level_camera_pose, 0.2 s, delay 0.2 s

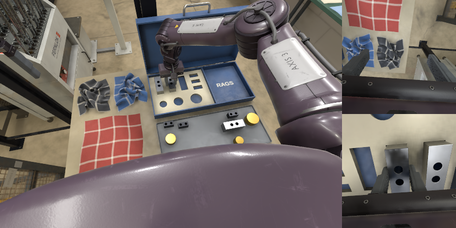R 1 593 482, 0 100 0, -98 0 -21, 35. L -412 281 248, 0 100 0, -98 0 -20, 110. Base. Head -11 63. Camera 636, 0 89 45, 100 0 0
R500648370500600500402500479035 L397570312500600500402500480110 B500500500 E500500

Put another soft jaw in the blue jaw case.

R500649371500600500402500479025
